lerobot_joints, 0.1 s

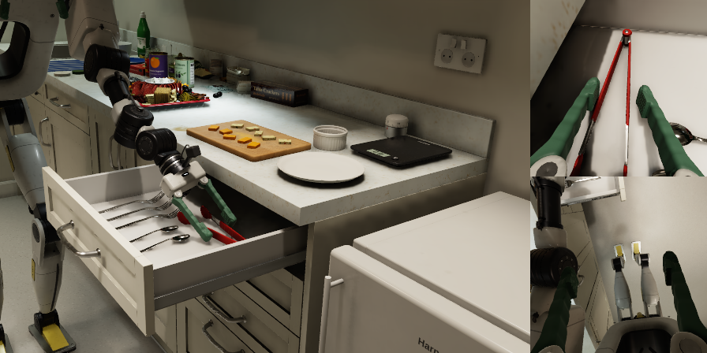R joints 158 -2 -92 94 -84 40 -172, 431 39 1226, 0 0 -100, 0 -100 0, 124. L joints 80 -11 11 21 26 -17 155, 905 271 793, 75 23 -62, 12 -97 -22, 56. Torso joints 453. Camera 1895 -345 1339, -75 56 -34, 59 81 4
{"right_j1.pos": 158.0, "right_j2.pos": -2.2, "right_j3.pos": -91.6, "right_j4.pos": 93.5, "right_j5.pos": -83.5, "right_j6.pos": 39.7, "right_j7.pos": -172.4, "right_grip.pos": 100, "left_j1.pos": 80.1, "left_j2.pos": -10.8, "left_j3.pos": 10.9, "left_j4.pos": 21.2, "left_j5.pos": 25.6, "left_j6.pos": -16.9, "left_j7.pos": 155.2, "left_grip.pos": 45, "t1.pos": 453.1}

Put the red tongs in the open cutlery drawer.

{"right_j1.pos": 158.0, "right_j2.pos": -2.1, "right_j3.pos": -91.6, "right_j4.pos": 93.6, "right_j5.pos": -83.5, "right_j6.pos": 39.7, "right_j7.pos": -172.4, "right_grip.pos": 100, "left_j1.pos": 78.1, "left_j2.pos": -11.8, "left_j3.pos": 10.8, "left_j4.pos": 27.1, "left_j5.pos": 26.7, "left_j6.pos": -20.0, "left_j7.pos": 153.0, "left_grip.pos": 50, "t1.pos": 453.1}
